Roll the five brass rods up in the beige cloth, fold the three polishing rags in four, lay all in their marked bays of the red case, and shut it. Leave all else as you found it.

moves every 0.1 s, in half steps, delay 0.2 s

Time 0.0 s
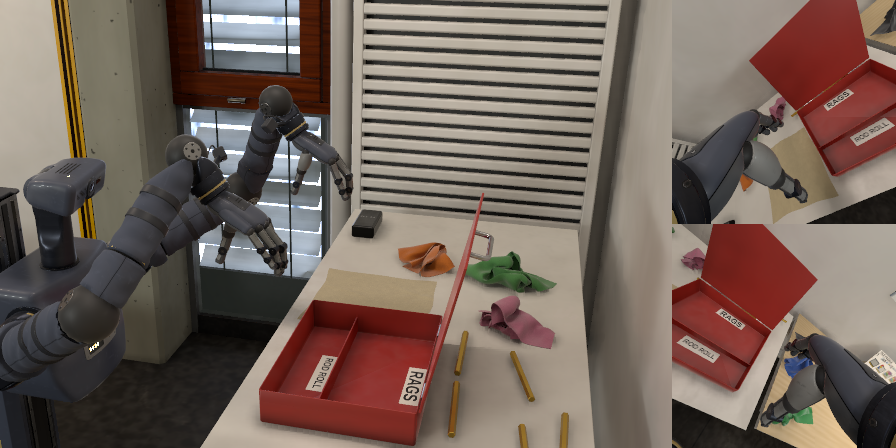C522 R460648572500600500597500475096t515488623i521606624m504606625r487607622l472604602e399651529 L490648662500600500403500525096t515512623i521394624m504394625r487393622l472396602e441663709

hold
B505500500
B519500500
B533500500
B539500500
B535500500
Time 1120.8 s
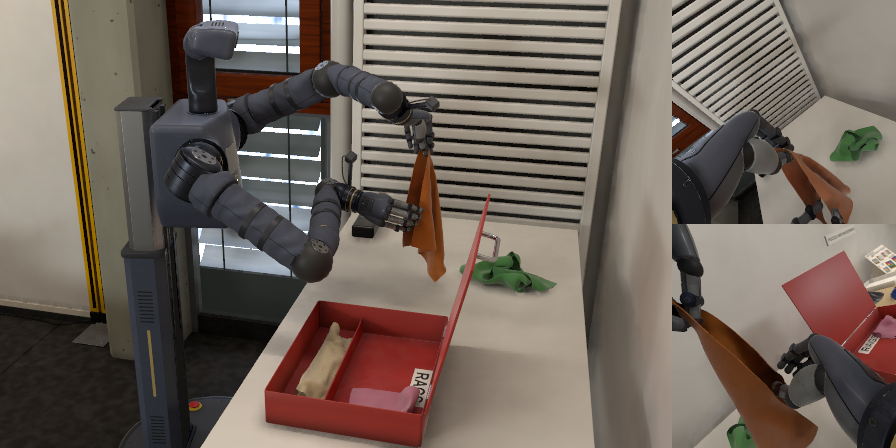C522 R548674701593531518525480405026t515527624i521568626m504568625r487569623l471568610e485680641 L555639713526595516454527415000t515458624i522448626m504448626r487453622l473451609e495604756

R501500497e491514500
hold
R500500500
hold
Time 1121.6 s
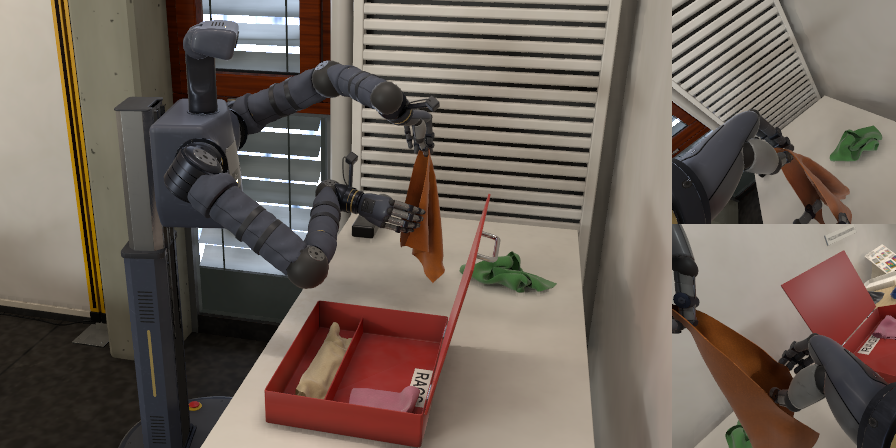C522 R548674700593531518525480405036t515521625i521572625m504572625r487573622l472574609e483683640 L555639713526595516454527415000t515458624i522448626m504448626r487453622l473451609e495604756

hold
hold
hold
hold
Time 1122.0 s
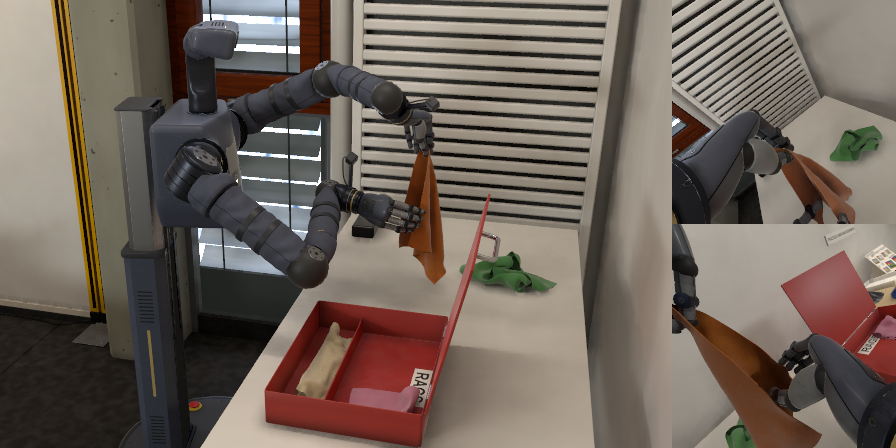C522 R548674700593531518525480405036t515521625i521572625m504572625r487573622l472574609e483683640 L555639713526595516454527415000t515458624i522448626m504448626r487453622l473451609e495604756

hold
hold
hold
hold
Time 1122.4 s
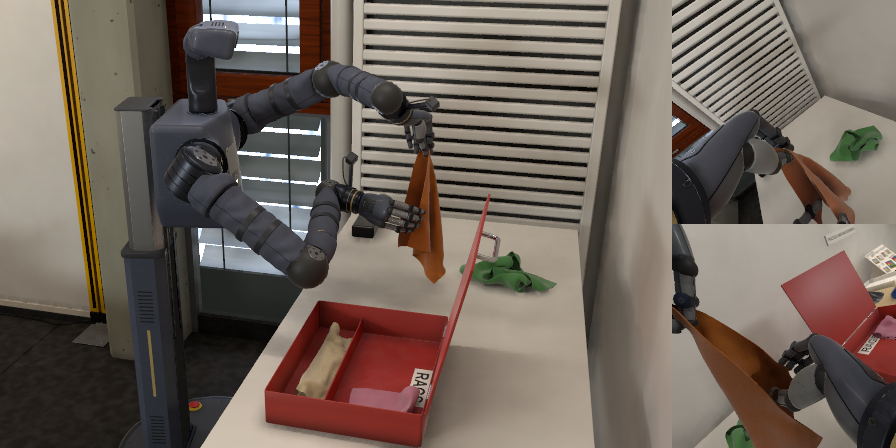C522 R548674700593531518525480405036t515521625i521572625m504572625r487573622l472574609e483683640 L555639713526595516454527415000t515458624i522448626m504448626r487453622l473451609e495604756

hold
hold
hold
hold
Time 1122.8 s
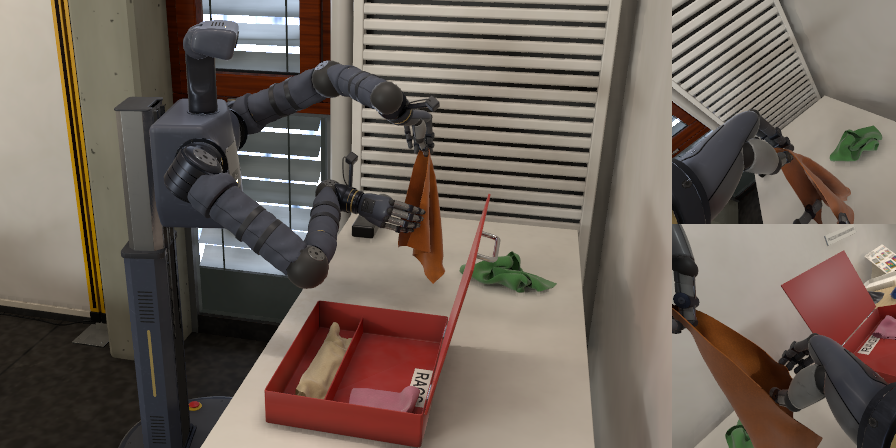C522 R548674700593531518525480405036t515521625i521572625m504572625r487573622l472574609e483683640 L555639713526595516454527415000t515458624i522448626m504448626r487453622l473451609e495604756

hold
hold
hold
hold
hold
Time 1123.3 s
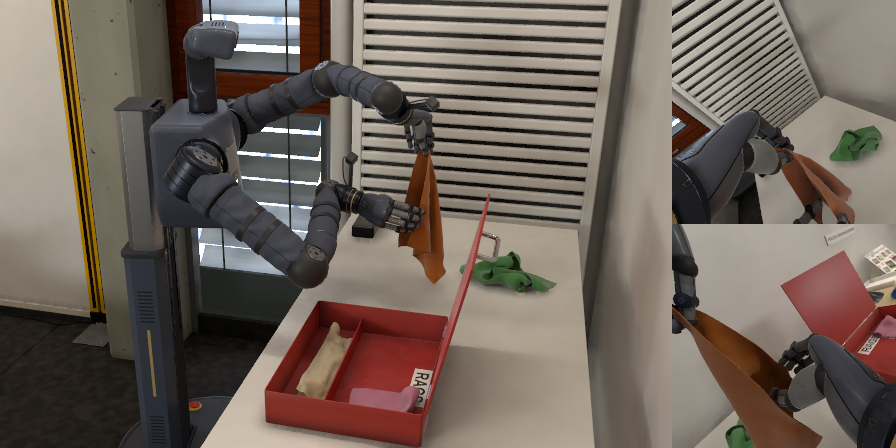C522 R548674700593531518525480405036t515521625i521572625m504572625r487573622l472574609e483683640 L555639713526595516454527415000t515458624i522448626m504448626r487453622l473451609e495604756

hold
hold
hold
hold
hold
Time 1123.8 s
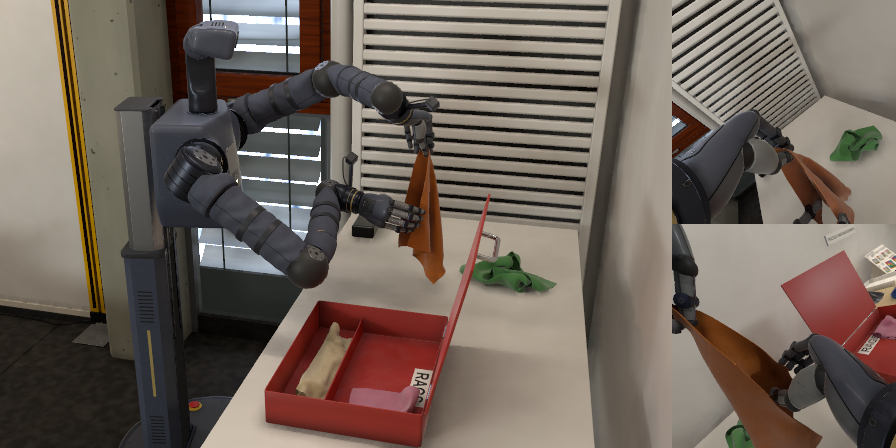C522 R548674700593531518525480405036t515521625i521572625m504572625r487573622l472574609e483683640 L555639713526595516454527415000t515458624i522448626m504448626r487453622l473451609e495604756

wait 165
R498504497502498499500t500499500i500502500m500502500r500502500l500502500
R498508492t500497500i500503500m500503500r500503500l500503500e485516490
R496512489503496501500e477524488
R496514489504494500500l500502500e474522483
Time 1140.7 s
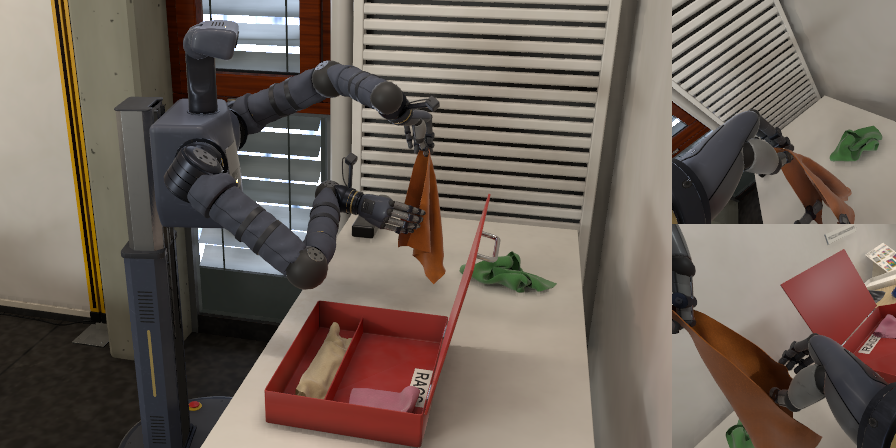C522 R548675700593531519526480405038t515521625i521573625m504573625r487574622l472575609e482684640 L555639713525595516454527415000t515458624i522448626m504448626r487453622l473451609e495604756

R496516489503494498500e476520482
R497518490503494498500e477520483
R499518494504494500500e477520488
R499518494e477518492
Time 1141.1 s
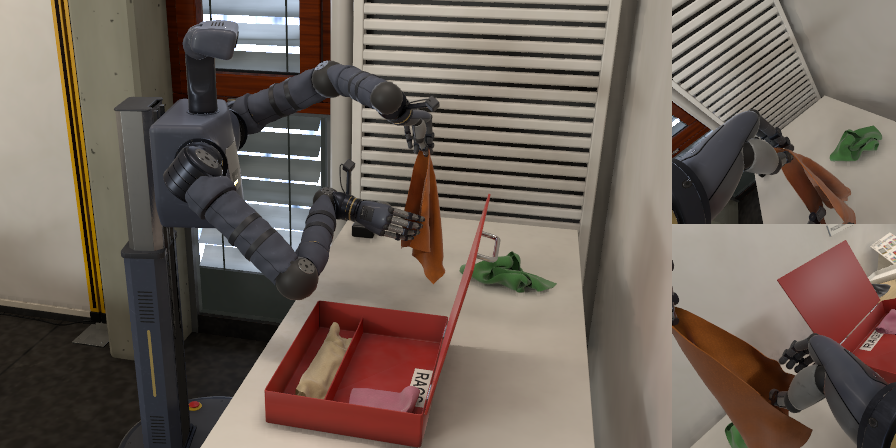C522 R547678698593530524529483406042t515518625i521575625m504575625r487576622l472578609e477688636 L555639713526595516454527415000t515458624i522448626m504448626r487453622l473451609e495604756

R498518497502498499500e476520495
R498520497502496499500e476520495
R498520497502496499500e478518494
R497520499502496499500e479518496
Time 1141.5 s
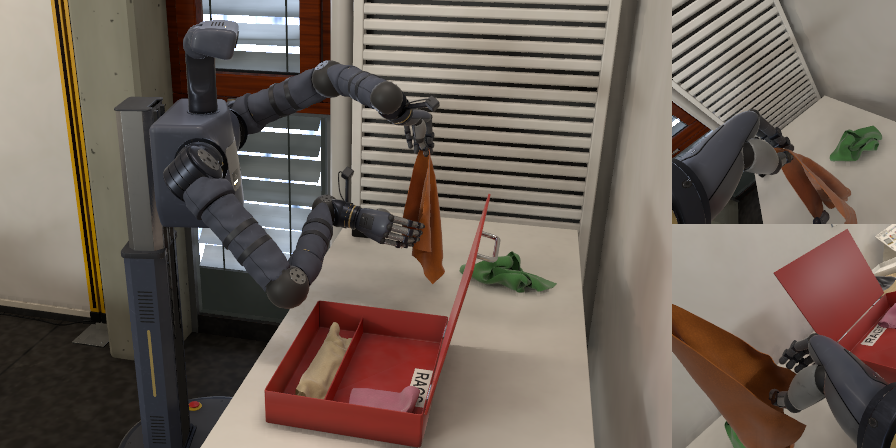C522 R547682697592529527532485407042t515518625i521575625m504575625r487576622l472578609e472693635 L554639713526595516454527415000t515458624i522448626m504448626r487453622l473451609e495604756

R497522499
R499520498503498501500
R499516498503496501500
R497512499
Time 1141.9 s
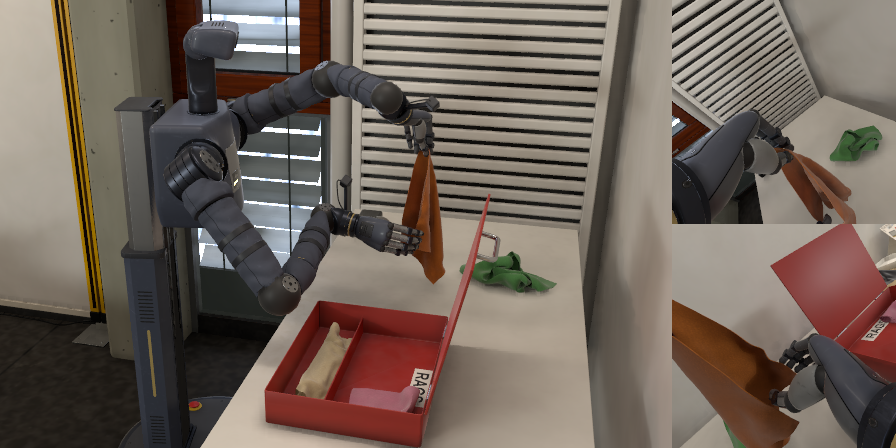C522 R546687696591528530535486407042t515518625i521575625m504575625r487576622l472578609e468696633 L555639713525595516454527415000t515458624i522448626m504448626r487453622l473451609e495604756

R498508501
hold
hold
hold
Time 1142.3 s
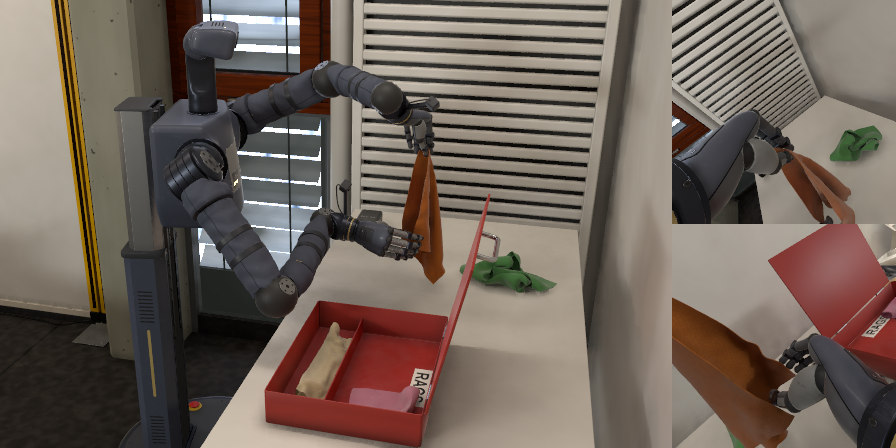C522 R546689696591528531536487408042t515518625i521575625m504575625r487576622l472578609e466697632 L555639713526595516454527415000t515458624i522448626m504448626r487453622l473451609e495604756

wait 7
R498498501
hold
R500498500
hold
hold
hold
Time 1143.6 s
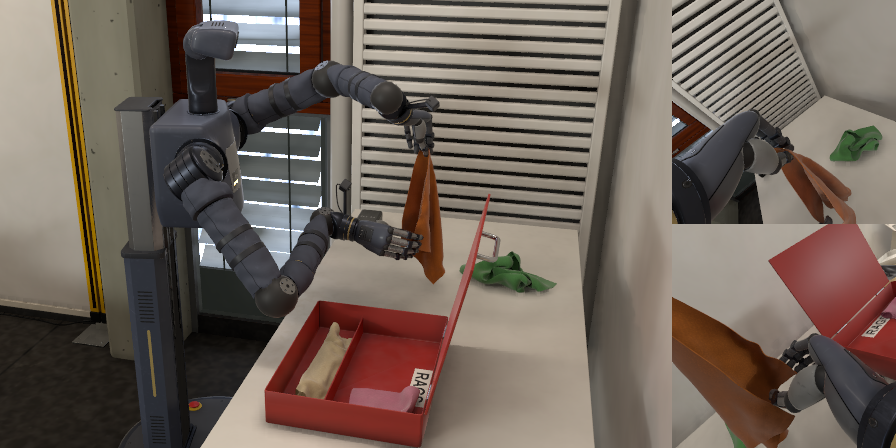C522 R546689696591528531536487408042t515518625i521575625m504575625r487576622l472578609e466697632 L555639713526595516454527415000t515458624i522448626m504448626r487453622l473451609e495604756

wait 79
R501500497
R502502492
R505504488
R504504486
R505502488
R504500491
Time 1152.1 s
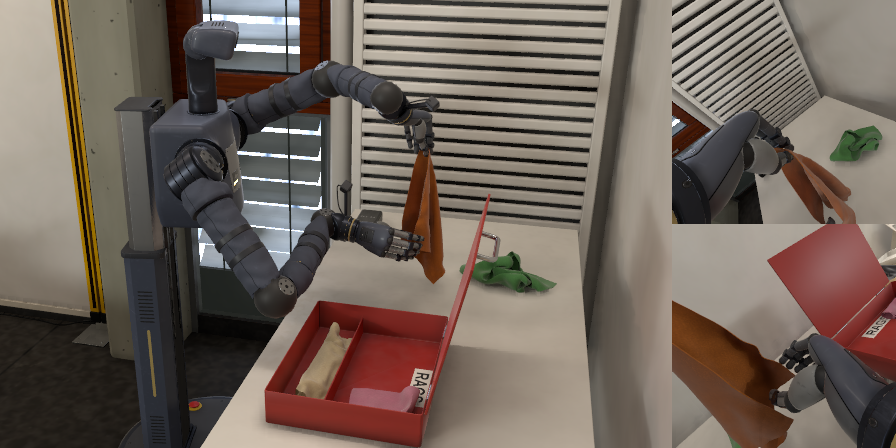C522 R547690695591528531536487408042t515518625i521575625m504575625r487576622l472578609e466697631 L555639713526595516454527415000t515458624i522448626m504448626r487453622l473451609e495604756

hold
hold
hold
hold
